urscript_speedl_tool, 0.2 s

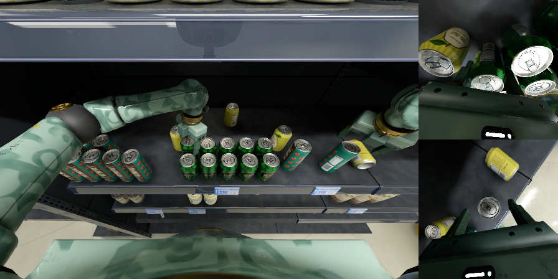R 480 352 283, 29 91 29, 70 0 -71, 85. L -77 432 328, -15 98 -15, 71 0 -71, 65. Base. Head 0 50. Camera 525, 0 77 64, 100 0 0

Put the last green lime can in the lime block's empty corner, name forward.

speedl(in_tool([-0.052, -0.004, 0.117, 0.00, 0.00, 0.00]), a=5) # right
rq_move(58) # right
speedl(in_tool([0.008, 0.006, 0.039, 0.00, 0.00, 0.00]), a=5) # left
rq_move(129) # left
set_base([0.000, 0.000, 0.00])
set_head([0.00, 0.00])
